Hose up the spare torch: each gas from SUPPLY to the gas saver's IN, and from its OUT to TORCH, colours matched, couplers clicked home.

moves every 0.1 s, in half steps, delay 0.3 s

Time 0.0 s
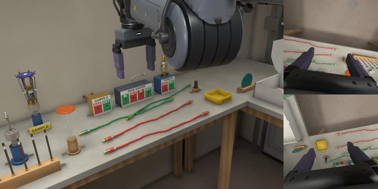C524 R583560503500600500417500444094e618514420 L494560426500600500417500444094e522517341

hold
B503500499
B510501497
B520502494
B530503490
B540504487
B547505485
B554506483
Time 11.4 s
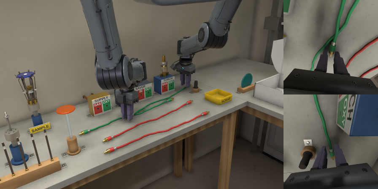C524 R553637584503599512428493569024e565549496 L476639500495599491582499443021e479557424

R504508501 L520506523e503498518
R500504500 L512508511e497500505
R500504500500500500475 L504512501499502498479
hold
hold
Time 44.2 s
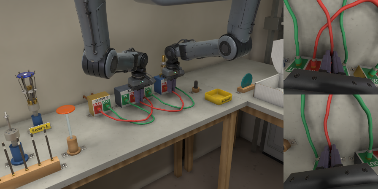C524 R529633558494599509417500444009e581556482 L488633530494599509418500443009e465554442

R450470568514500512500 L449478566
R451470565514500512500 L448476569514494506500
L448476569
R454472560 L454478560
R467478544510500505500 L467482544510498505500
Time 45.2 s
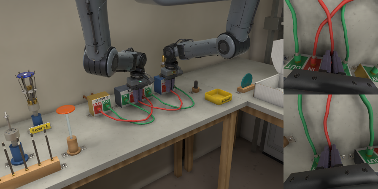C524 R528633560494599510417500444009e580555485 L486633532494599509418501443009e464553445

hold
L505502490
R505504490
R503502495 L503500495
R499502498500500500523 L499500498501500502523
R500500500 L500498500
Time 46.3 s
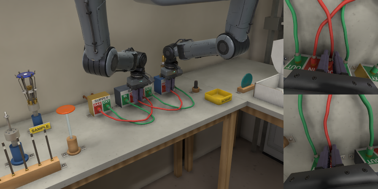C524 R528633560494599509417500444019e580556483 L487633532494599509418500443025e465554444

R501474497 L501474497
R504448499 L500450494
R516428497501500502500 L497428482503500501500
R530418497503500503540 L488418468505500503540
R552422500508500506540 L478424448508500506540
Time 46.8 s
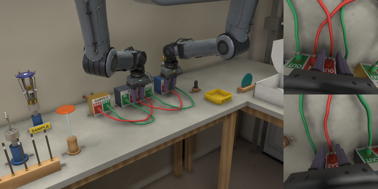C524 R528630559494599509417500444032e580556482 L487630532494599509418500443032e465554443

R571432505511500507540 L470434436511500509540
R580442507513500508540 L467442427511500509540
R578448507513500508540 L465448429511500509540
R564460505510500505530 L472460444509500508536
R544472505508500504500 L479472460506500505500
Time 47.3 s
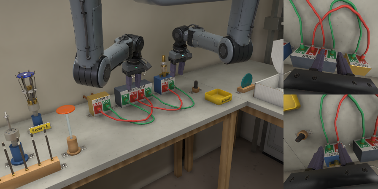C524 R539610560490598515417500444049e579558470 L482610521490598516417501444044e459557427

R523486506 L490486482
R507496502
L500500500
hold
hold
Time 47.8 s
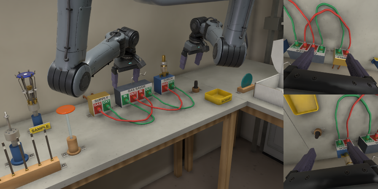C524 R554600561484596523417500444092e571557462 L476600508485596523417500444094e449556412

hold
hold
hold
hold
hold
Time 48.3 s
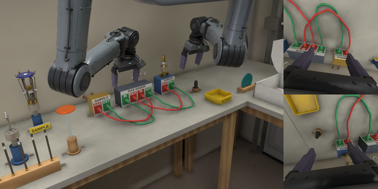C524 R554600561485596523417500444093e572558462 L476600507485596522417500444094e449556412

hold
hold
hold
hold
hold
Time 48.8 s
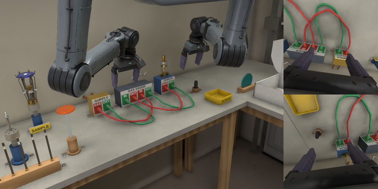C524 R554600561485596523417500444093e572558462 L476600507485596522417500444094e449556412

done
